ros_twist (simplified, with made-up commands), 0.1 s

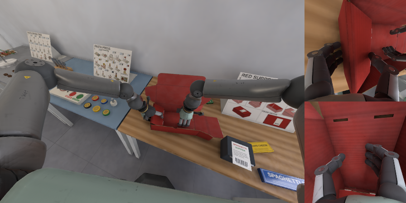R 531 -138 25, 15 0 -99, -99 -1 -15, 51, tips 0 -35 145, 23 33 146, 0 33 146, -23 33 146. L 509 43 48, 25 -42 -87, -12 -91 40, 67, tips 0 43 145, 23 -44 147, 0 -41 147, -23 -39 147. Base. Camera 129 12 628, 66 9 -74, 14 -99 0

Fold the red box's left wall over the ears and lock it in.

right_twist: {linear: {x: 0.000, y: 0.000, z: 0.000}, angular: {x: 0.00, y: 0.00, z: 0.00}}
right_gripper: {position: 0.056}
right_thumb: {thumb_x: 0.000, thumb_y: 0.000, thumb_z: 0.000}
right_index: {index_x: 0.000, index_y: 0.000, index_z: 0.000}
right_middle: {middle_x: 0.000, middle_y: 0.000, middle_z: 0.000}
right_ring: {ring_x: 0.000, ring_y: 0.000, ring_z: 0.000}
left_twist: {linear: {x: 0.008, y: 0.003, z: -0.008}, angular: {x: 0.14, y: -0.04, z: 0.06}}
left_gripper: {position: 0.049}
left_thumb: {thumb_x: 0.000, thumb_y: -0.010, thumb_z: 0.000}
left_index: {index_x: 0.000, index_y: 0.000, index_z: 0.000}
left_middle: {middle_x: 0.000, middle_y: 0.017, middle_z: 0.000}
left_ring: {ring_x: 0.000, ring_y: 0.019, ring_z: 0.000}
cmd_vel: {linear: {x: 0.000, y: 0.000}, angular: {z: 0.00}}
